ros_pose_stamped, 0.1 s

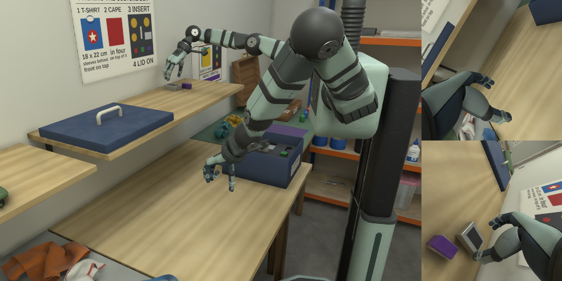R 685 -331 402, 27 -13 -95, 45 89 0, 63, tips 13 2 104, 20 77 105, 5 77 105, -9 33 55. L 399 241 221, 0 0 -100, -84 54 0, 66, tips 13 1 105, 20 -78 105, 5 -79 105, -8 -34 55. Base. Camera 293 1046 693, 15 -91 -39, -99 -16 0
right_pose: {position: {x: 0.6850, y: -0.3310, z: 0.4022}, orientation: {x: 0.227, y: 0.962, z: -0.034, w: 0.147}}
right_gripper: {position: 0.0628}
right_thumb: {thumb_x: 0.0127, thumb_y: 0.0017, thumb_z: 0.1043}
right_index: {index_x: 0.0199, index_y: 0.0772, index_z: 0.1054}
right_middle: {middle_x: 0.0051, middle_y: 0.0772, middle_z: 0.1052}
right_ring: {ring_x: -0.0085, ring_y: 0.0334, ring_z: 0.0552}
left_pose: {position: {x: 0.3987, y: 0.2410, z: 0.2209}, orientation: {x: -0.482, y: 0.876, z: 0.000, w: 0.001}}
left_gripper: {position: 0.0665}
left_thumb: {thumb_x: 0.0127, thumb_y: 0.0005, thumb_z: 0.1045}
left_index: {index_x: 0.0201, index_y: -0.0783, index_z: 0.1052}
left_middle: {middle_x: 0.0053, middle_y: -0.0788, middle_z: 0.1054}
left_ring: {ring_x: -0.0082, ring_y: -0.0338, ring_z: 0.0554}
base: {forward: 0.0000, left: 0.0000, turn_left: 0.000}

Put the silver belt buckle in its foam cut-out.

right_pose: {position: {x: 0.6848, y: -0.3315, z: 0.4012}, orientation: {x: 0.227, y: 0.962, z: -0.034, w: 0.148}}
right_gripper: {position: 0.0627}
right_thumb: {thumb_x: 0.0125, thumb_y: 0.0011, thumb_z: 0.1043}
right_index: {index_x: 0.0200, index_y: 0.0770, index_z: 0.1055}
right_middle: {middle_x: 0.0052, middle_y: 0.0770, middle_z: 0.1052}
right_ring: {ring_x: -0.0086, ring_y: 0.0337, ring_z: 0.0547}
left_pose: {position: {x: 0.3987, y: 0.2411, z: 0.2208}, orientation: {x: -0.482, y: 0.876, z: 0.000, w: 0.001}}
left_gripper: {position: 0.0667}
left_thumb: {thumb_x: 0.0127, thumb_y: 0.0003, thumb_z: 0.1046}
left_index: {index_x: 0.0200, index_y: -0.0784, index_z: 0.1051}
left_middle: {middle_x: 0.0052, middle_y: -0.0790, middle_z: 0.1054}
left_ring: {ring_x: -0.0082, ring_y: -0.0336, ring_z: 0.0555}
base: {forward: 0.0001, left: 0.0000, turn_left: 0.001}
